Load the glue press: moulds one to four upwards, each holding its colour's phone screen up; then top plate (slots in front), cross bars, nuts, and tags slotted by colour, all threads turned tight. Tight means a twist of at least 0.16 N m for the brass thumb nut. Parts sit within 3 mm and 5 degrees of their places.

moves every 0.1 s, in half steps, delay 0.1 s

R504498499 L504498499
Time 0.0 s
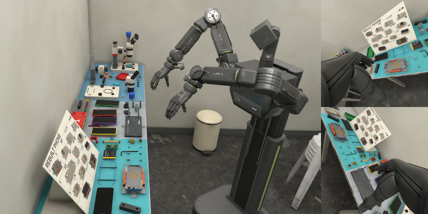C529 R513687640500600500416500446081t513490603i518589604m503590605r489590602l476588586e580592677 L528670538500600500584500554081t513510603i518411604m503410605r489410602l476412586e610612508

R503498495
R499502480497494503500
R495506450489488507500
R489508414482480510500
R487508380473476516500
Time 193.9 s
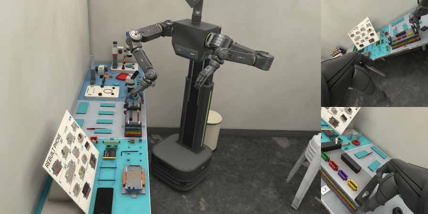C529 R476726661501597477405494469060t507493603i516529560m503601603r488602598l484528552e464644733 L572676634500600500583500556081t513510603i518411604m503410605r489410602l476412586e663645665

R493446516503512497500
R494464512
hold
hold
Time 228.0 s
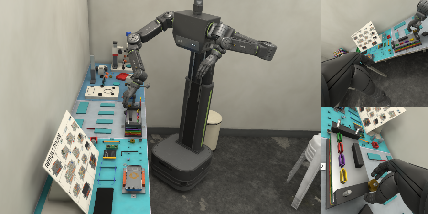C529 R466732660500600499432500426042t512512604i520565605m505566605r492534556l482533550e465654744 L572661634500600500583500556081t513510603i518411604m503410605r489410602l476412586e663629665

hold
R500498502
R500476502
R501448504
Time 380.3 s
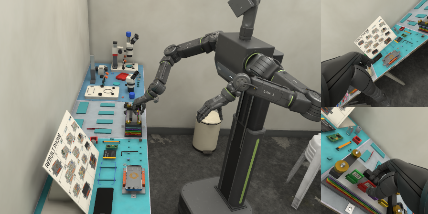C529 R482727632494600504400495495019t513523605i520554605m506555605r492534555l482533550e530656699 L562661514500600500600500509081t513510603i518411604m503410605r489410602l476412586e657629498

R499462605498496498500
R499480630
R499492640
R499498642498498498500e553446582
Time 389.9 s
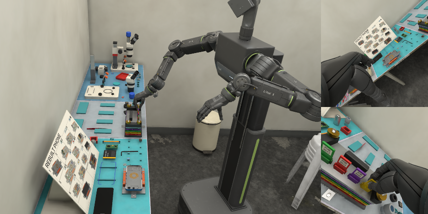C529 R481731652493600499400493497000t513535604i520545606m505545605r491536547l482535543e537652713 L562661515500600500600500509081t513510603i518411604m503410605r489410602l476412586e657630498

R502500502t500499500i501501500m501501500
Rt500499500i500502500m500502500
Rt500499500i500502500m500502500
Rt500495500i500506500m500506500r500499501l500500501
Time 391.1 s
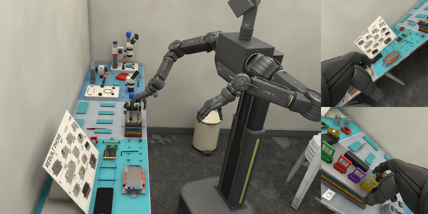C529 R481731652493600499400493497066t512500605i520579606m506580606r491534553l482533548e537652713 L562661515500600500600500509081t513510603i518411604m503410605r489410602l476412586e657630498

Ri500505499l501500501
Rl500500501
Rr500500501l500500501
Rl500500501
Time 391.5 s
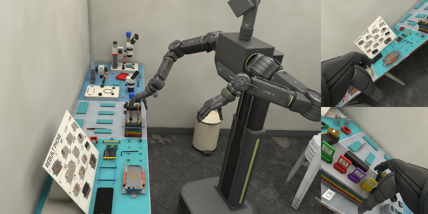C529 R481731652493600499400493497081t513489603i520589604m506589605r492534555l482533549e537652713 L562661515500600500600500509081t513510603i518411604m503410605r489410602l476412586e657630498

hold
R502494500
R502468500
R508440500
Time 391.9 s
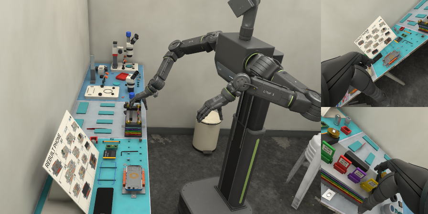C529 R481731652493600499400493497081t513489603i520589604m506589605r492534555l482533550e537652713 L562661515500600500600500509081t513510603i518411604m503410605r489410602l476412586e657630498

R532414497
R561402490
R593404483
R610416479e514472527
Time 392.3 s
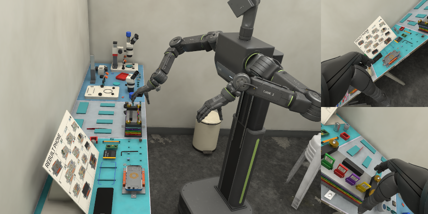C529 R485718651493600499400493497081t513489603i520589604m506589605r492534556l482533550e539646718 L562661515500600500600500509081t513510603i518411604m503410605r489410602l476412586e657630498

R604432481e510482516
R583450485e504486509
R550472493
hold
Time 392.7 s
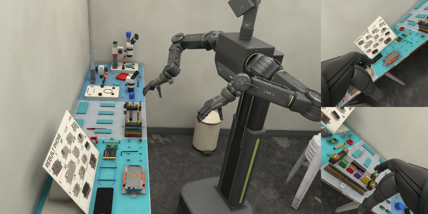C529 R503705648493600499400493497081t513489603i520589604m506589605r492534556l482533550e541642722 L562660515500600500600500509081t513510603i518411604m503410605r489410602l476412586e657630498

hold
hold
R502498500
hold
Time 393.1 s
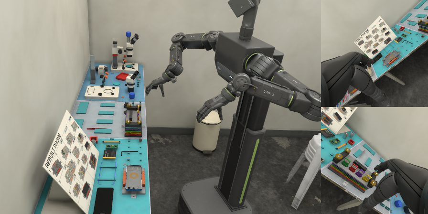C529 R505703647493600499400493497081t513489603i520589604m506589605r492534556l482533550e541642722 L562661515500600500600500509081t513510603i518411604m503410605r489410602l476412586e657629498

hold
hold
hold
hold
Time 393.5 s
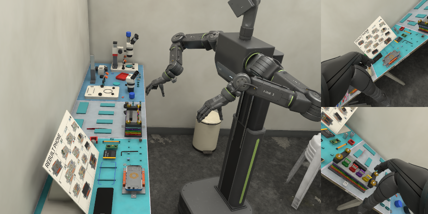C529 R505703647493600499400493497081t513489603i520589604m506589605r492534556l482533550e541642722 L562661515500600500600500509081t513510603i518411604m503410605r489410602l476412586e657629498

hold
hold
hold
hold
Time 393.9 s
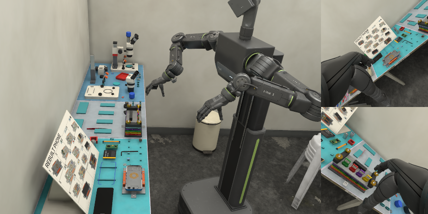C529 R505703647493600499400493497081t513489603i520589604m506589605r492534556l482533550e541642722 L562661515500600500600500509081t513510603i518411604m503410605r489410602l476412586e657629498

done
